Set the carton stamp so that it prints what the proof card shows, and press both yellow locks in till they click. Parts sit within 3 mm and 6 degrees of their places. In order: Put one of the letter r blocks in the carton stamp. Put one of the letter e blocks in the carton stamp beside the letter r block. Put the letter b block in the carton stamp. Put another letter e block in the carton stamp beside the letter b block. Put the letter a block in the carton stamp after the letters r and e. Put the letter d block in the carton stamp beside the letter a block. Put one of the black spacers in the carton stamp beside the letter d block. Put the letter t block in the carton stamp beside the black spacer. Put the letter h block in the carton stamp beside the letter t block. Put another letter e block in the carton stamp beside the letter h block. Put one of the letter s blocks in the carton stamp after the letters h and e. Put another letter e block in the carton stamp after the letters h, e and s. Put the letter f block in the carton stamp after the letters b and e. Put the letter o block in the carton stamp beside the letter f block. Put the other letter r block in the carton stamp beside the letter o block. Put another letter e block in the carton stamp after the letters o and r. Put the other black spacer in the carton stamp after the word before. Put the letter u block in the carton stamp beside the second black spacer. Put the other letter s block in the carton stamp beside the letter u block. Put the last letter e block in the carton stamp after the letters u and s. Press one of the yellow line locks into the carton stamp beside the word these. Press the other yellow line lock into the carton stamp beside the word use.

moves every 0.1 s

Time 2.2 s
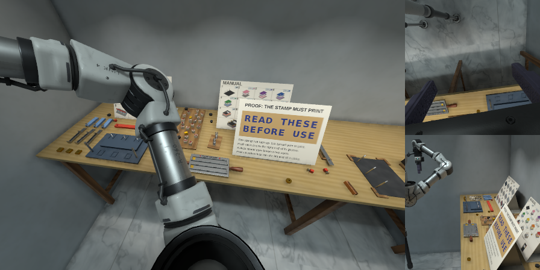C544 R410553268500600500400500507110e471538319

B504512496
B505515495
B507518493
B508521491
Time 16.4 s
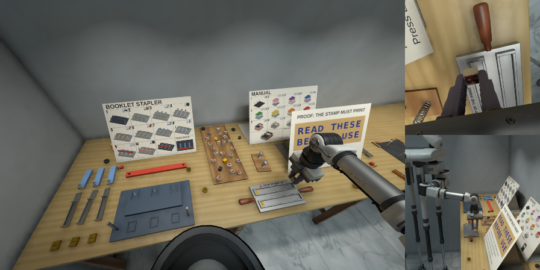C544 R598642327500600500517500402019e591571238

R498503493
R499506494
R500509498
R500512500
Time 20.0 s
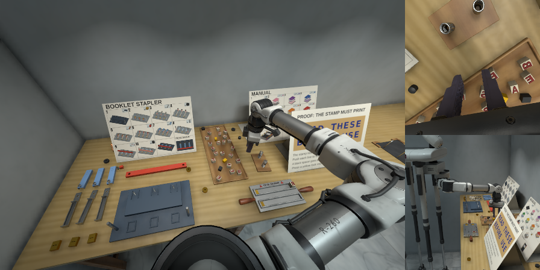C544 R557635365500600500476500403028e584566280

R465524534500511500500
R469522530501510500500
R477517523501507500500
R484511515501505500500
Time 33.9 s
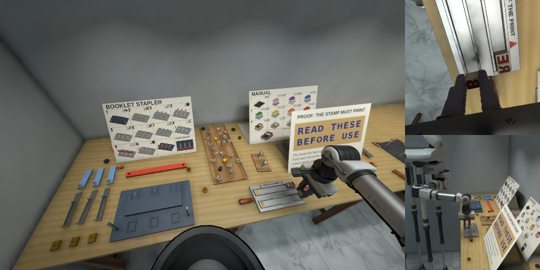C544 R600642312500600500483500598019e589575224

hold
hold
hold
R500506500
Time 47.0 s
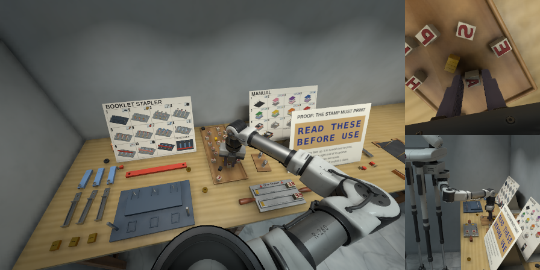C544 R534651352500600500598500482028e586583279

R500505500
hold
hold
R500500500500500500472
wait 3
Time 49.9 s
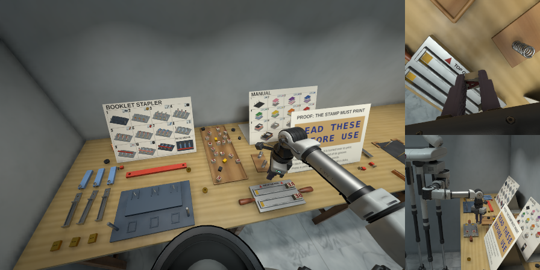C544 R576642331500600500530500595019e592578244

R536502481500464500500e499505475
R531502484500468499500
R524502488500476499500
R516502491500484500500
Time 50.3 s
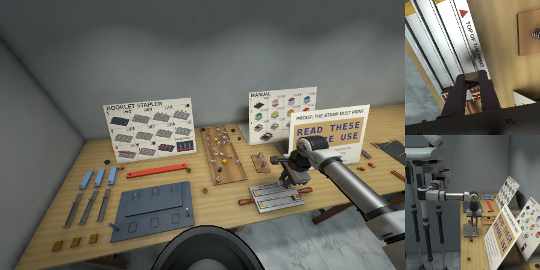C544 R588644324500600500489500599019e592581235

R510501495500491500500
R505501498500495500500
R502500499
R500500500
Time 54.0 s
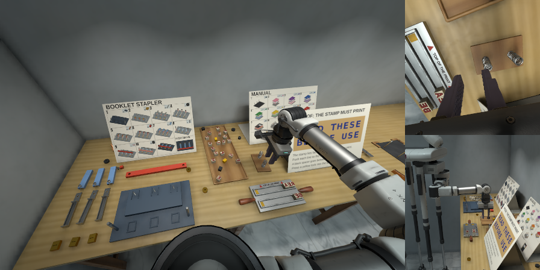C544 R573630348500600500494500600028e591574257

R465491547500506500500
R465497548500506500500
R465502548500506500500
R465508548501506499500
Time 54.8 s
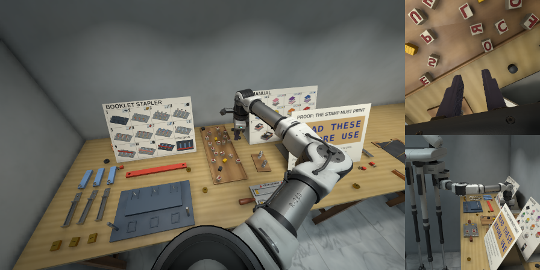C544 R544636388500600500512500599028e574576300

R467520545501506500500
R470520542501506500500
R474518537501505499500
R481513528501504499500
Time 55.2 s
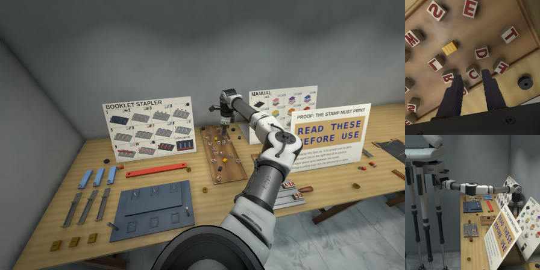C544 R531644405500600500520500598028e557580317

R487509519
R493506511501501500500
R497503506
R499501503500501500500
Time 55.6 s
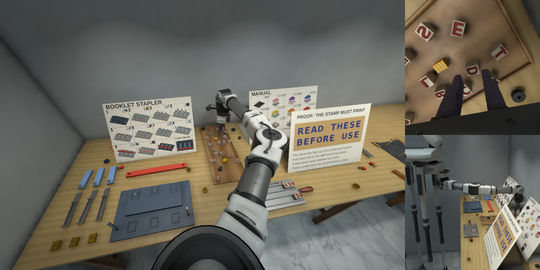C544 R528646409500600500522500598028e550582322

hold
hold
hold
R501506500500498500500
R501512500500496500500
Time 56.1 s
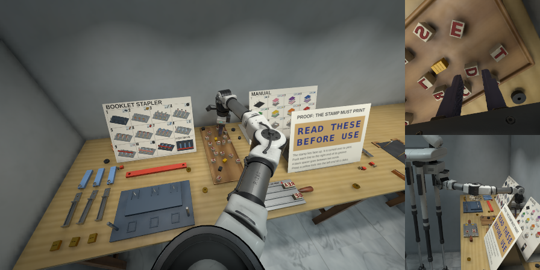C544 R528647410500600500522500598028e550582322

R500515500
R500512500
R500508500
R501505500
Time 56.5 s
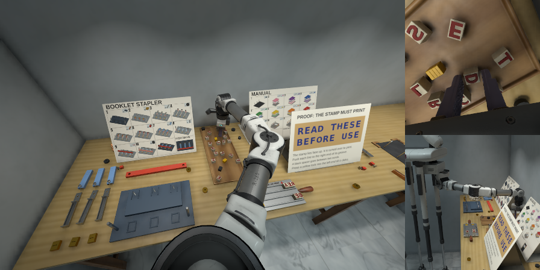C544 R528652410500600500519500598028e550585322

hold
hold
R500500500500500500472
hold
hold
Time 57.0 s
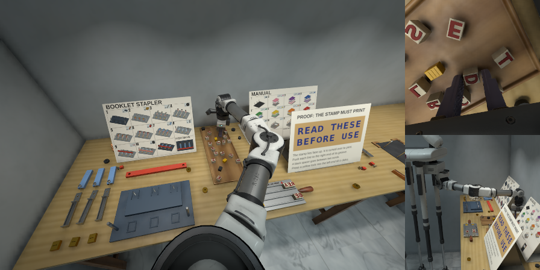C544 R529653410500600500519500598028e550585322

hold
hold
hold
R500494500
R500488500
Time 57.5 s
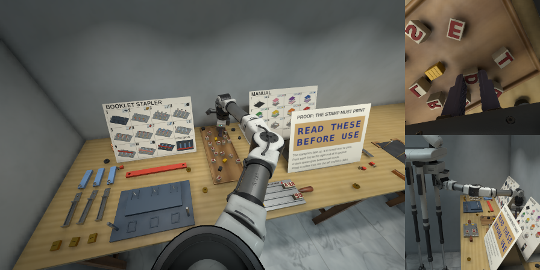C544 R528652410500600500519500598019e550585322

R500483500
R501481498500502500500
R507482489500510500500
R515486477500521500500
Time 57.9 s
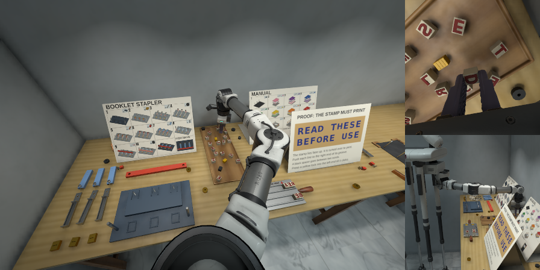C544 R530644408500600500525500597019e553581321

R522486467500531501500
R527483460500537501500
R529482456500541500500
R530483454500542500500e537490457
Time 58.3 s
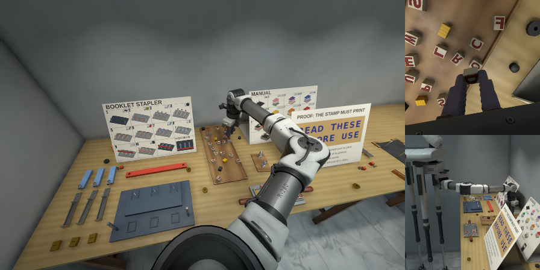C544 R540638392500600501570499572019e569576306

R530485454499543501500e533493456
R531488453499543501500
R532490453499543500500
R532494452500543500500
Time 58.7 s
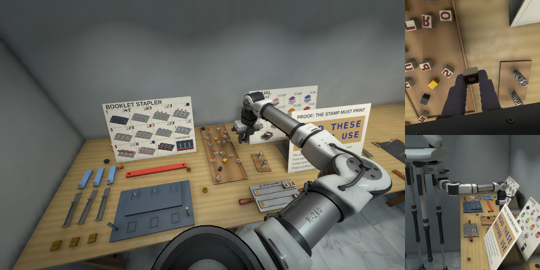C544 R552632374500600501597500525019e582572286

R532498452500543500500
R532502452499542501500
R532506453499542501500
R531510453500543500500
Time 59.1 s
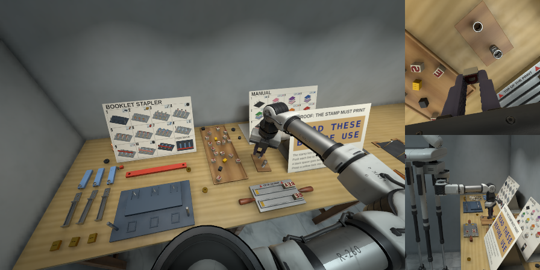C544 R567633351500600500590500455019e590570264

R531514453500543500500
R530516454500542500500
R527516458499538500500
R524514463499534500500e499505463
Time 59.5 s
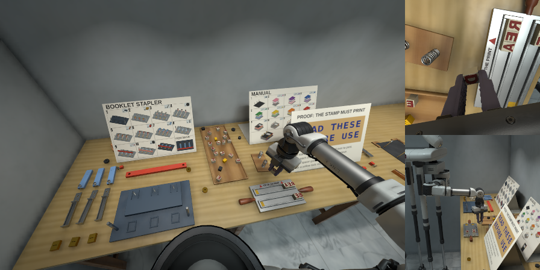C544 R579639332500600500548500412019e592571243

R519511473500526500500e499507470
R513508481500518500500
R507504489500511500500
R503503494500505500500
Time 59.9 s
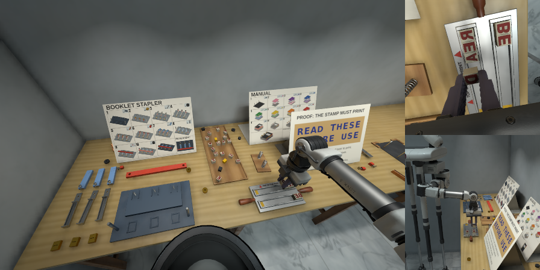C544 R585643323500600500521500402019e591574234

R502501498
hold
hold
hold
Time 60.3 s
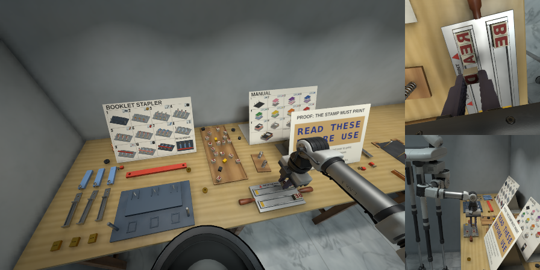C544 R586643323500600500519500402019e591574233

R499506500500501500500
R499511500
R499514500
R500512500
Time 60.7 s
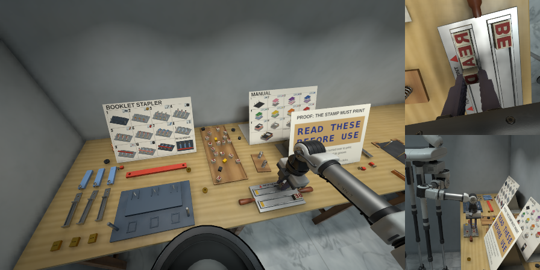C544 R586648322500600500518500402019e591575233

R502509500
R503506501
R502504501
R501503500
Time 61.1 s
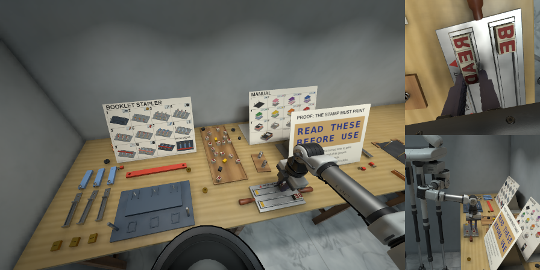C544 R586650323500600500518500402019e591577234

hold
R500502500
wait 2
R500502500499500500515
R500502500499500500509
hold
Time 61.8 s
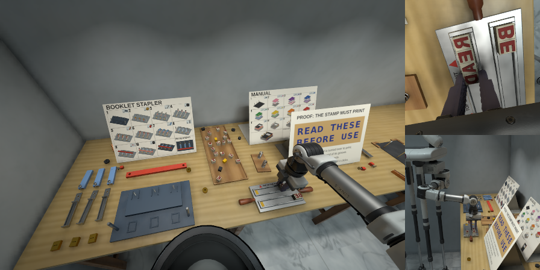C544 R587651323500600500518500402024e592577234

hold
hold
hold
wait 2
R500496500
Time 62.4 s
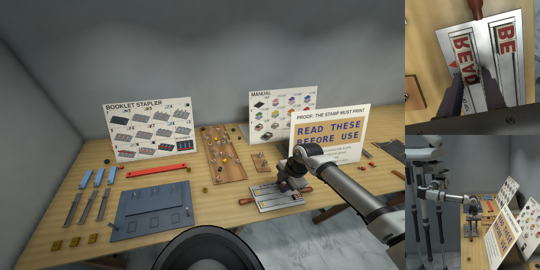C544 R586651323500600500518500402028e591577234

R500491500
R500487500
R498486501
R488489505501503500500
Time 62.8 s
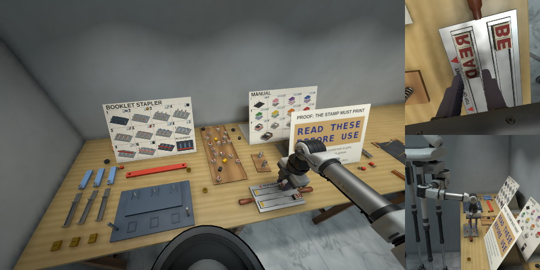C544 R586647323500600500518500402028e591574234

R475494510500507500500
R461497515500511500500
R453498519500513500500
R449498520500514500500
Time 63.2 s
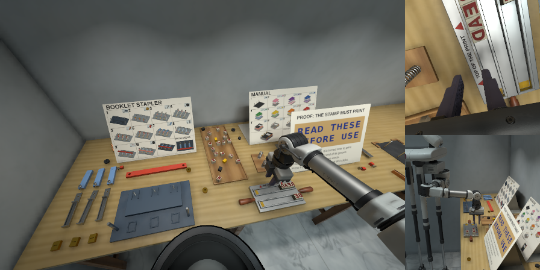C544 R571644329500600500503500400028e592573242

R448499521500514500500
R447500521500514500500
R447500521500514500500
R448501521500515501500
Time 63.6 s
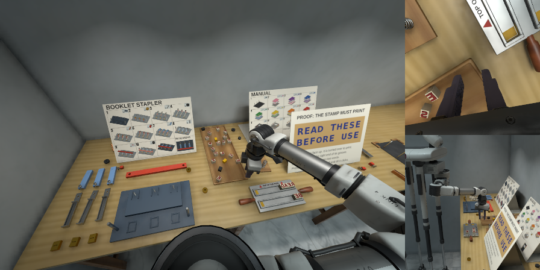C544 R552644336501600500485500401028e591572260

R449502520501515501500
R452504519501513500500
R458505516500511500500
R468506512500509500500e489508530
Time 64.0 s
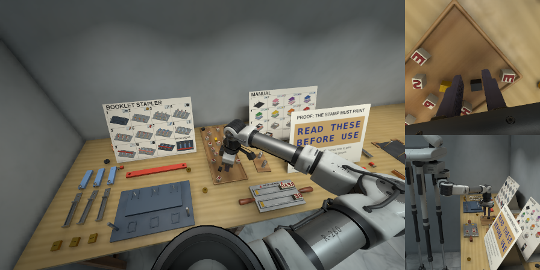C544 R528645346500600500464500407028e586573278

R478505508500507500500
R487503505
R494501503500501501500
R498501501
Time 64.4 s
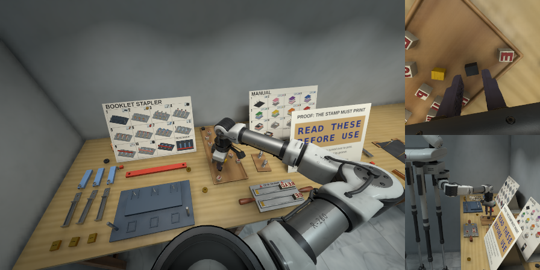C544 R522646348500600500458500409028e584574284

hold
hold
R500506501
R500512501501501500500
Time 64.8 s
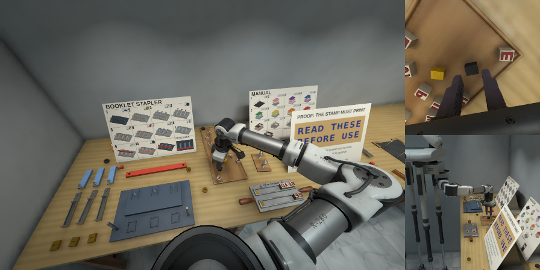C544 R522647348500600500458500409028e583575284

R500514501
R500512500
R500508500
R500505500
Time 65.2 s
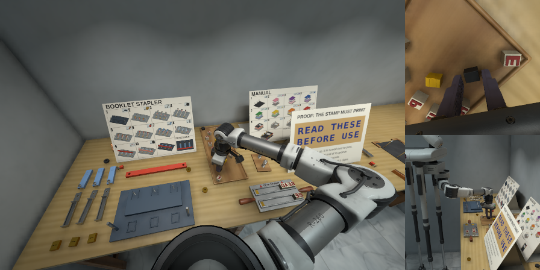C544 R522652349500600500457500410028e583577285

hold
hold
R500500500500500500472
hold
hold
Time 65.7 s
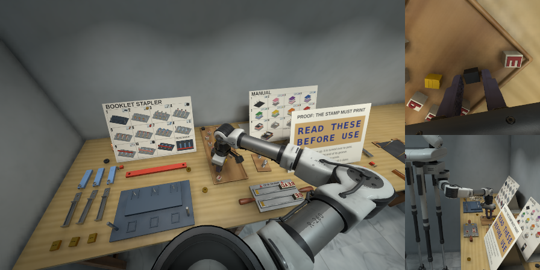C544 R522653349500600500457500410025e583577285

hold
hold
hold
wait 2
R500495500
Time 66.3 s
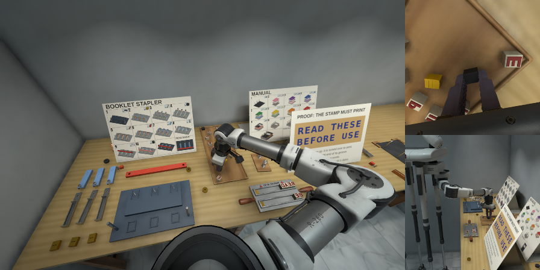C544 R522653349500600500457500410019e583577285

R500489500
R500483500
R502480499499499500500
R515483494499495500500
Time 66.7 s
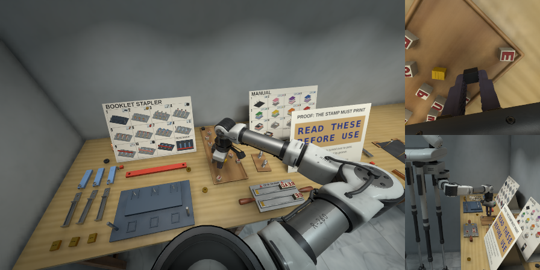C544 R523645348500600500458500409019e584574284

R529488487500491500500
R543492481500488500500
R551493477500485500500
R556495475500483500500e513501445
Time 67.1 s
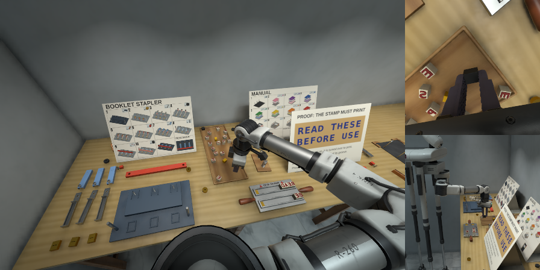C544 R542642340500600500477500403019e589571267

R558498474500483500500
R559500474499483500500
R559500474499482499500
R555501476500483499500
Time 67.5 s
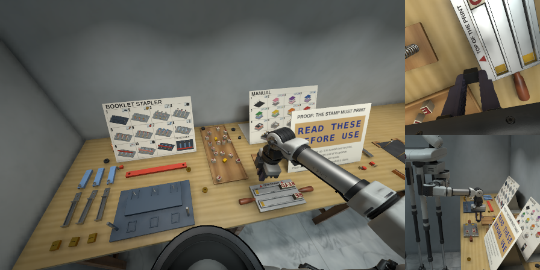C544 R567641329500600500502500400019e592571245

R548502479500486500500
R536502484500489500500
R525502489500492499500
R514502494500496499500
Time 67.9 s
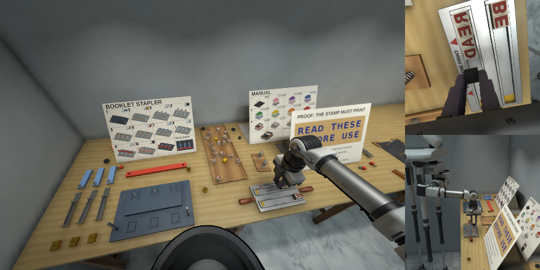C544 R580642323500600500516500401019e591572234

R507501497500498500500
R503501499
hold
R500500500
hold
R500501500
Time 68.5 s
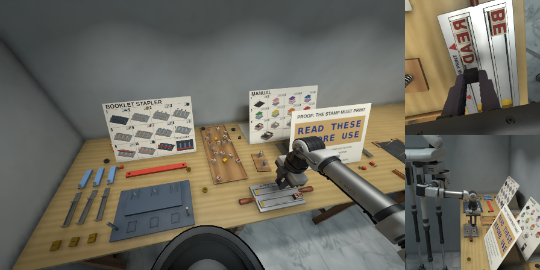C544 R582642322500600500518500402019e591572233

R500506500
R500511500
R500513500
R500512500
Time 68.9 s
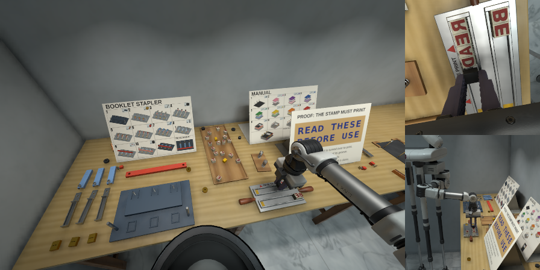C544 R582646322500600500518500402019e591574233

R502509500
R503506501
R502504501
R500504500
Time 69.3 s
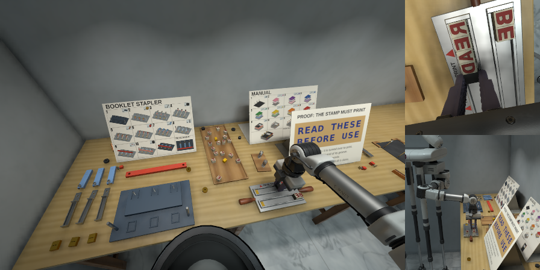C544 R583649322500600500518500402019e591575233

R500502500
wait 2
R500500500500500500515
R500500500500500500509
hold
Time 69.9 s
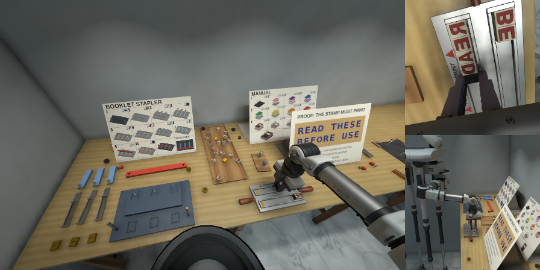C544 R583650322500600500518500402019e591576234

hold
hold
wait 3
R500496500
R500491500
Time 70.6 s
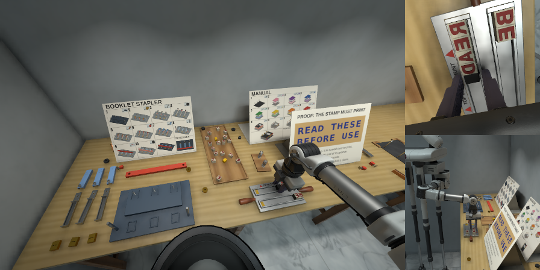C544 R583649322500600500518500402028e591575233

R500487500
R499486502
R493486513500500499500e501495514
R485487526500499499500e502496528
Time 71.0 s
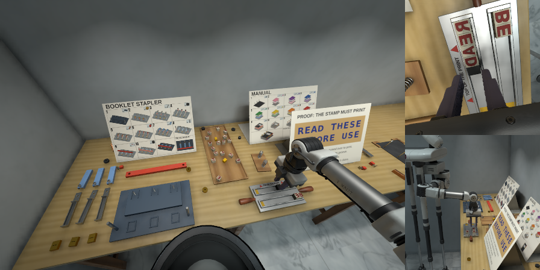C544 R582643324500600500518500402028e591573235

R478485538500498498500e502494540
R474482545e500493549
R470480550500499498500
R469482552501498498500
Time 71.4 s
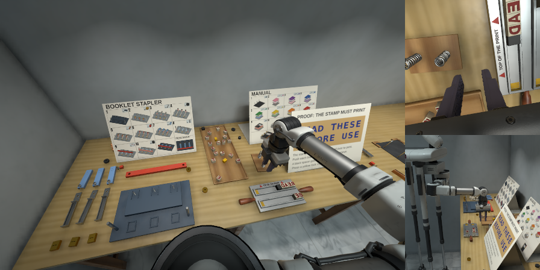C544 R571636343503600500520500402028e591570255

R469485553501498497500
R469488554501498497500
R468492555501498498500
R468497554501499498500
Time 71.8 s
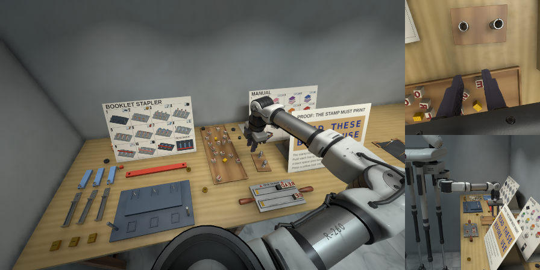C544 R557631366506600501523500403028e584567280

R468502554501498498500
R468506554501498498500
R469511554501498498500
R469515554502498497500
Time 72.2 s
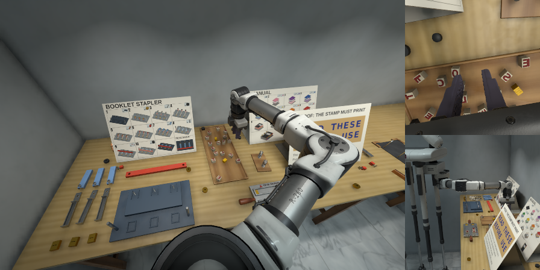C544 R544633389509600501525499403028e570569304

R470519553
R470520552501498498500
R473520547501498497500
R476518542
